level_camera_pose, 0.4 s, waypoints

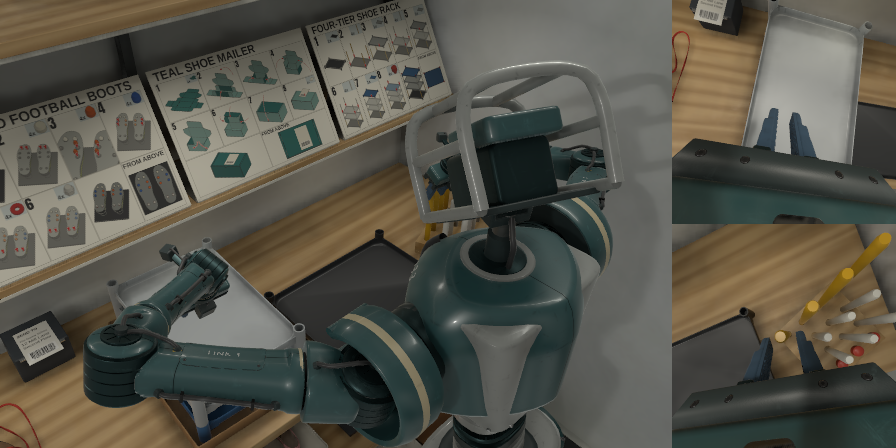R 257 922 1367, -22 90 37, 85 -1 52, 34. L -296 868 882, -34 84 43, 79 0 62, 18. Base. Camera 1127, 0 60 80, 100 1 0
R564731592478590537585499552034 L426717470466584543579500562018 B500500500

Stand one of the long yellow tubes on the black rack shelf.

R562738595478590538585499552034
